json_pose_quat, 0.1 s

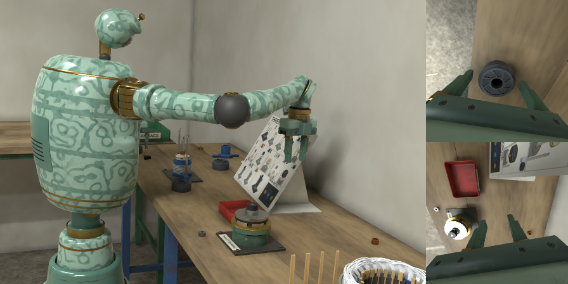R 472 -491 1064, 0 0 -100, 100 -9 0, 45. L 462 562 881, 0 1 -100, 96 -26 0, 100. Base. Camera -606 -1556 1412, 57 79 -20, 82 -57 5
{"right": {"position": [0.472, -0.491, 1.064], "rotation": [0.001, -0.737, -0.675, 0.003], "gripper": 0.045}, "left": {"position": [0.462, 0.562, 0.881], "rotation": [0.002, -0.795, -0.607, -0.003], "gripper": 0.100}, "base": [0.000, 0.000, 0.000]}

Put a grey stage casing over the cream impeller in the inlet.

{"left": {"position": [0.462, 0.563, 0.880], "gripper": 0.067}}
